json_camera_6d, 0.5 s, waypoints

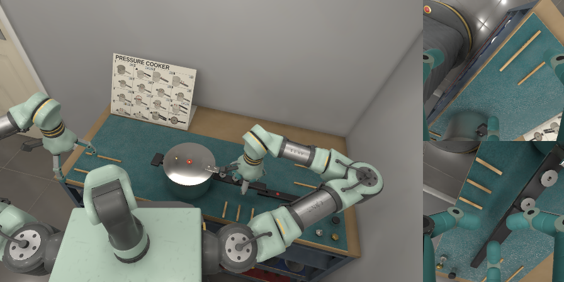R 117 150 921, -8 63 77, 25 -74 63, 35, tips 0 -25 132, 22 12 132, -22 13 132. L -476 66 882, -7 64 76, -84 -46 31, 130, tips 0 73 147, 63 -36 147, -63 -37 147. Base. Camera 976, 7 -64 -76
{"right": {"position": [0.117, 0.150, 0.921], "rotation": [-0.966, -0.237, 0.100, 0.246, -0.736, 0.631], "gripper": 0.035, "thumb": [0.000, -0.025, 0.132], "index": [0.022, 0.012, 0.132], "middle": [-0.022, 0.013, 0.132]}, "left": {"position": [-0.476, 0.066, 0.882], "rotation": [-0.545, 0.618, -0.567, -0.836, -0.456, 0.306], "gripper": 0.130, "thumb": [0.000, 0.073, 0.147], "index": [0.063, -0.036, 0.147], "middle": [-0.063, -0.037, 0.147]}, "base": [0.000, 0.000, 0.000]}

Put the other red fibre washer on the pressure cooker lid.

{"right": {"position": [0.216, 0.241, 0.941], "rotation": [-0.970, -0.225, 0.096, 0.234, -0.733, 0.638], "gripper": 0.035, "thumb": [0.000, -0.025, 0.132], "index": [0.022, 0.012, 0.132], "middle": [-0.022, 0.013, 0.132]}, "left": {"position": [-0.476, 0.066, 0.882], "rotation": [-0.545, 0.617, -0.568, -0.836, -0.456, 0.306], "gripper": 0.130, "thumb": [0.000, 0.073, 0.147], "index": [0.063, -0.037, 0.147], "middle": [-0.063, -0.037, 0.147]}, "base": [0.000, 0.000, 0.000]}
